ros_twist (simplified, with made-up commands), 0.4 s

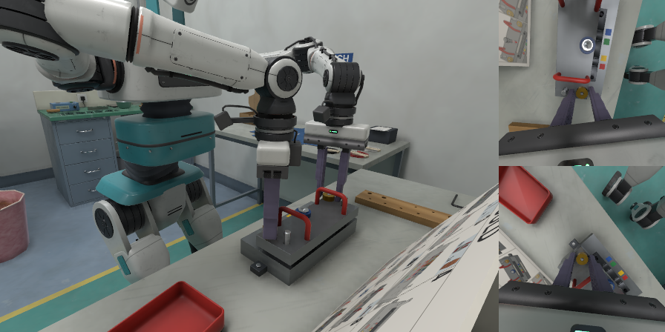R 489 -151 82, 0 0 -100, -48 88 0, 33. L 530 54 82, 0 0 -100, -100 -6 0, 33. Base. Camera 699 -529 344, -53 78 -32, 82 57 1

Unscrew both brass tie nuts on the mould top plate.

right_twist: {linear: {x: 0.000, y: 0.000, z: -0.001}, angular: {x: 0.00, y: 0.01, z: -2.08}}
right_gripper: {position: 0.033}
left_twist: {linear: {x: 0.000, y: 0.000, z: 0.002}, angular: {x: 0.00, y: 0.00, z: -2.08}}
left_gripper: {position: 0.033}
cmd_vel: {linear: {x: 0.000, y: 0.000}, angular: {z: 0.000}}
